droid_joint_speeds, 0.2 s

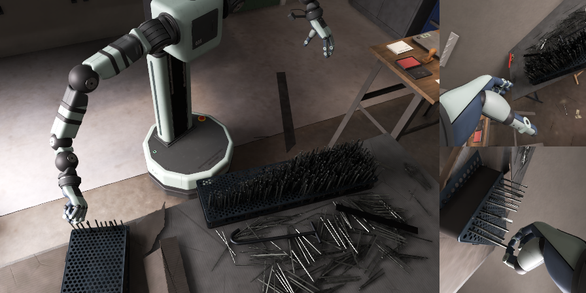R joints 142 87 -45 56 -48 8 -112, 311 -795 148, 29 -80 -53, 95 28 11, 0, tips 15 32 90, 17 44 92, 5 36 56, -8 35 50. L joints 152 41 48 113 60 -8 -23, 504 220 409, 0 0 -100, -100 0 0, 81, tips 13 10 103, 18 -89 104, 3 -89 105, -11 -90 102. Torso joints 623. Base. Camera 987 -880 1161, -42 49 -76, 73 68 4

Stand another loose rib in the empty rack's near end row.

[0.04, 0.15, 0.08, 0.03, -0.09, 0.09, -0.28, 1.00, 0.000, 0.000, 0.000, 0.000, 0.000, 0.000, 0.000, 0.000, 0.000, 0.000, 0.000, 0.000, 0.00, 0.00, 0.00, 0.00, 0.00, 0.00, 0.00, 0.00, 0.000, 0.000, 0.000, 0.000, 0.000, 0.000, 0.000, 0.000, 0.000, 0.000, 0.000, 0.000, 0.000, 0.000, 0.000, 0.00]
